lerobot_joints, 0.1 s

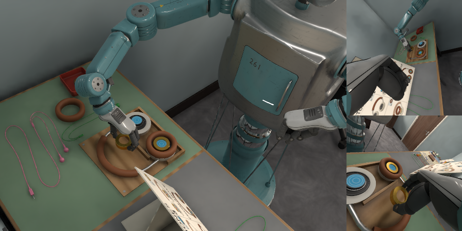R joints 85 32 -90 52 123 -75 -90, 563 -207 71, 0 -1 -100, -20 98 -1, 48, tips 15 14 124, 21 78 125, 4 76 125. L joints 110 71 -77 130 105 -69 7, 386 202 308, 0 0 -100, -57 82 0, 0, tips 21 -44 80, 18 -45 123, 6 -44 75. Torso joints 293. Base. Camera 1004 285 969, -53 -38 -75, -67 73 10
{"right_j1.pos": 85.0, "right_j2.pos": 31.7, "right_j3.pos": -89.6, "right_j4.pos": 51.9, "right_j5.pos": 122.7, "right_j6.pos": -75.1, "right_j7.pos": -89.7, "right_grip.pos": 50, "right_thumb_x.pos": 15.0, "right_thumb_y.pos": 13.6, "right_thumb_z.pos": 124.4, "right_index_x.pos": 20.9, "right_index_y.pos": 77.9, "right_index_z.pos": 125.1, "right_middle_x.pos": 3.7, "right_middle_y.pos": 75.9, "right_middle_z.pos": 125.3, "left_j1.pos": 109.8, "left_j2.pos": 71.0, "left_j3.pos": -76.9, "left_j4.pos": 129.8, "left_j5.pos": 104.8, "left_j6.pos": -69.2, "left_j7.pos": 6.7, "left_grip.pos": 0, "left_thumb_x.pos": 21.1, "left_thumb_y.pos": -43.7, "left_thumb_z.pos": 80.4, "left_index_x.pos": 17.7, "left_index_y.pos": -45.0, "left_index_z.pos": 123.5, "left_middle_x.pos": 5.9, "left_middle_y.pos": -43.8, "left_middle_z.pos": 74.7, "t1.pos": 292.8, "forward.pos": 0.0, "left.pos": 0.0, "turn_left.pos": 0.0}

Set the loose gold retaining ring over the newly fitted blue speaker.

{"right_j1.pos": 85.5, "right_j2.pos": 30.5, "right_j3.pos": -88.9, "right_j4.pos": 50.5, "right_j5.pos": 121.2, "right_j6.pos": -86.7, "right_j7.pos": -103.7, "right_grip.pos": 35, "right_thumb_x.pos": 16.2, "right_thumb_y.pos": 34.5, "right_thumb_z.pos": 121.2, "right_index_x.pos": 20.3, "right_index_y.pos": 64.5, "right_index_z.pos": 123.1, "right_middle_x.pos": 4.8, "right_middle_y.pos": 67.6, "right_middle_z.pos": 123.2, "left_j1.pos": 109.8, "left_j2.pos": 71.1, "left_j3.pos": -76.9, "left_j4.pos": 129.8, "left_j5.pos": 104.8, "left_j6.pos": -69.2, "left_j7.pos": 6.7, "left_grip.pos": 0, "left_thumb_x.pos": 21.2, "left_thumb_y.pos": -44.2, "left_thumb_z.pos": 81.2, "left_index_x.pos": 17.0, "left_index_y.pos": -47.2, "left_index_z.pos": 123.8, "left_middle_x.pos": 5.9, "left_middle_y.pos": -43.8, "left_middle_z.pos": 74.9, "t1.pos": 292.7, "forward.pos": 0.1, "left.pos": 0.0, "turn_left.pos": 0.0}
